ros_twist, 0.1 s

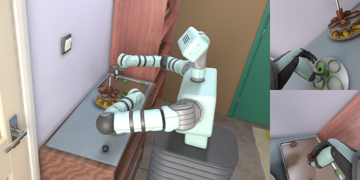R 557 -380 106, 9 4 -100, 43 -90 0, 16, tips 13 24 105, 18 52 105, 3 53 105. L 416 7 86, 1 -14 -99, -100 -4 0, 45, tips 13 -10 104, 18 -68 105, 3 -68 105. Base. Camera 94 1142 948, 18 -85 -50, -95 -27 12

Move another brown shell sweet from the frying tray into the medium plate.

right_twist: {linear: {x: -0.045, y: 0.148, z: 0.032}, angular: {x: -0.02, y: 0.10, z: 0.62}}
right_gripper: {position: 0.001}
right_thumb: {thumb_x: 0.000, thumb_y: 0.000, thumb_z: 0.000}
right_index: {index_x: 0.000, index_y: 0.000, index_z: 0.000}
right_middle: {middle_x: 0.000, middle_y: 0.000, middle_z: 0.000}
left_twist: {linear: {x: 0.000, y: 0.000, z: 0.000}, angular: {x: 0.00, y: 0.00, z: 0.00}}
left_gripper: {position: 0.045}
left_thumb: {thumb_x: 0.000, thumb_y: 0.000, thumb_z: 0.000}
left_index: {index_x: 0.000, index_y: 0.000, index_z: 0.000}
left_middle: {middle_x: 0.000, middle_y: 0.000, middle_z: 0.000}
cmd_vel: {linear: {x: 0.000, y: 0.000}, angular: {z: 0.00}}
